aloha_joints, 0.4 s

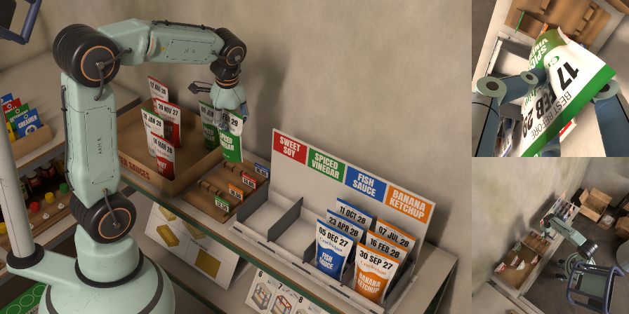R joints 32 -4 111 12 62 -16, 349 -176 308, 15 4 -99, 93 -36 12, 10, tips 0 -13 147, 9 7 147, -12 7 146. Torso joints 284. Base. Camera -719 -572 1146, 72 26 -64, 33 -94 -1
[0.558, -0.079, 1.930, 0.201, 1.084, -0.271, 0.07, 0.000, -0.013, 0.147, 0.009, 0.007, 0.147, -0.012, 0.007, 0.146, 0.284, 0.000, 0.000, 0.000]

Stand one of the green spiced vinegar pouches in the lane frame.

[0.784, 0.068, 1.812, 0.237, 1.100, -0.523, 0.00, 0.000, -0.007, 0.144, 0.002, 0.001, 0.143, -0.005, 0.003, 0.143, 0.284, 0.000, 0.000, 0.000]
